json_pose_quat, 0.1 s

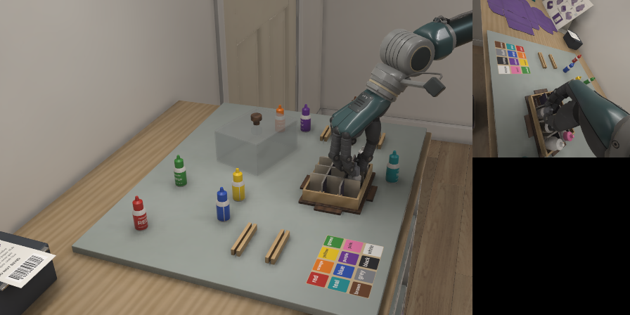R 393 -195 80, -1 0 -100, 70 72 -1, 12, tips 14 32 125, 24 59 125, 6 59 125, -10 42 59, -22 40 53. Base. Camera 222 691 596, 37 -79 -48, -92 -40 -5
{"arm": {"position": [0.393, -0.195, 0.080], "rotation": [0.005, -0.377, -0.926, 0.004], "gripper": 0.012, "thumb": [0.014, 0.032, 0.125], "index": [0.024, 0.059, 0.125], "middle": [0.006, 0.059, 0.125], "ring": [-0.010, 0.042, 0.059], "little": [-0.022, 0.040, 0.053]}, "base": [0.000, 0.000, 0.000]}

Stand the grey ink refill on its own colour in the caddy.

{"arm": {"position": [0.393, -0.195, 0.078], "rotation": [0.003, -0.381, -0.924, 0.007], "gripper": 0.014, "thumb": [0.015, 0.032, 0.125], "index": [0.023, 0.059, 0.125], "middle": [0.006, 0.061, 0.125], "little": [-0.022, 0.040, 0.054]}}
